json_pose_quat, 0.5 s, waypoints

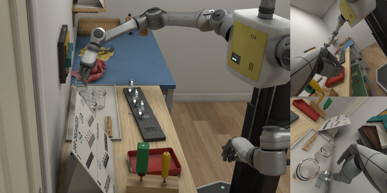R 703 -472 170, 23 -7 -97, 57 82 8, 19, tips 14 26 135, 17 75 136, 7 47 80, -11 44 71. L 432 371 193, -3 -47 -88, 6 88 -47, 0, tips 19 -53 132, 24 -61 136, 6 -49 132, -11 -55 131. Camera 1207 1177 968, -41 -79 -46, -90 43 6
{"right": {"position": [0.703, -0.472, 0.170], "rotation": [0.123, 0.300, 0.946, 0.004], "gripper": 0.019, "thumb": [0.014, 0.026, 0.135], "index": [0.017, 0.075, 0.136], "middle": [0.007, 0.047, 0.080], "ring": [-0.011, 0.044, 0.071]}, "left": {"position": [0.432, 0.371, 0.193], "rotation": [0.007, -0.030, -0.969, 0.244], "gripper": 0.000, "thumb": [0.019, -0.053, 0.132], "index": [0.024, -0.061, 0.136], "middle": [0.006, -0.049, 0.132], "ring": [-0.011, -0.055, 0.131]}}

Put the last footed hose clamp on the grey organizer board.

{"right": {"position": [0.720, -0.469, 0.156], "rotation": [0.119, 0.263, 0.957, -0.032], "thumb": [0.015, 0.026, 0.135], "ring": [-0.011, 0.044, 0.070]}, "left": {"position": [0.431, 0.372, 0.193], "rotation": [0.006, -0.030, -0.969, 0.244], "thumb": [0.021, -0.075, 0.121], "index": [0.021, -0.042, 0.129], "middle": [0.005, -0.046, 0.130]}}
